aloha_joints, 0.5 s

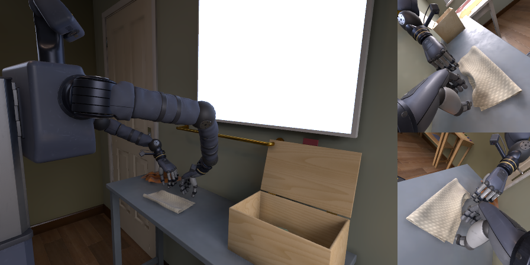R joints 83 22 -135 61 -12 40 76, 555 -120 43, -1 3 -100, -6 100 3, 39, tips 15 20 124, 21 74 125, 4 74 125, -13 75 122, -28 77 109. L joints 67 21 -98 61 119 -45 -72, 555 36 47, 0 -3 -100, 3 100 -3, 30, tips 15 -25 124, 21 -69 126, 4 -69 125, -13 -70 121, -27 -72 109. Torso joints 800. Camera -224 -815 506, 77 62 -15, 63 -77 1
[1.166, 0.370, -1.719, 1.069, 2.069, -0.778, -1.251, 0.31, 0.015, -0.025, 0.124, 0.021, -0.069, 0.126, 0.004, -0.069, 0.125, -0.013, -0.070, 0.121, -0.027, -0.072, 0.109, 1.442, 0.388, -2.351, 1.062, -0.207, 0.701, 1.329, 0.40, 0.015, 0.020, 0.124, 0.021, 0.074, 0.125, 0.004, 0.074, 0.125, -0.013, 0.075, 0.122, -0.028, 0.077, 0.109, 0.800]

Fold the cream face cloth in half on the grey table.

[1.164, 0.366, -1.719, 1.067, 2.067, -0.776, -1.252, 0.31, 0.015, -0.024, 0.124, 0.021, -0.069, 0.126, 0.004, -0.069, 0.125, -0.013, -0.070, 0.122, -0.027, -0.072, 0.109, 1.434, 0.386, -2.340, 1.050, -0.227, 0.713, 1.337, 0.41, 0.015, 0.020, 0.124, 0.021, 0.073, 0.125, 0.004, 0.074, 0.125, -0.013, 0.075, 0.122, -0.028, 0.077, 0.109, 0.800]
